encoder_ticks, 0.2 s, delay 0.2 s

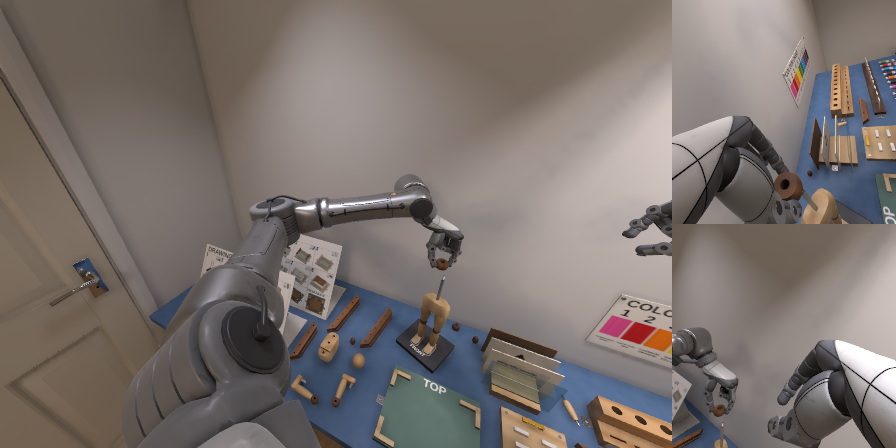R joints 77 38 -42 91 93 -54 24, 702 64 598, -16 57 -81, 66 67 34, 7, tips 16 34 135, 17 67 135, 7 47 80, -11 44 71. L joints 45 71 -37 103 84 -61 12, 671 354 374, -9 -14 -99, -88 47 2, 17, tips 15 -27 134, 16 -72 136, 7 -49 67, -11 -46 60. Torso joints 860. Base. Head 55 30. Camera 110 76 823, 49 71 -50, 82 -57 0
2923,2478,1574,3083,3105,1432,2320,7,16,34,135,17,67,135,7,47,80,-11,44,71,2562,2853,1631,3222,3006,1350,2186,17,15,-27,134,16,-72,136,7,-49,67,-11,-46,60,860,0,0,2048,2673,2390

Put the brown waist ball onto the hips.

2923,2478,1574,3084,3105,1433,2321,7,16,34,135,17,67,135,7,47,80,-11,44,71,2556,2824,1616,3209,2976,1367,2188,2,13,-38,131,18,-60,132,7,-49,68,-11,-46,60,860,0,0,2048,2672,2391
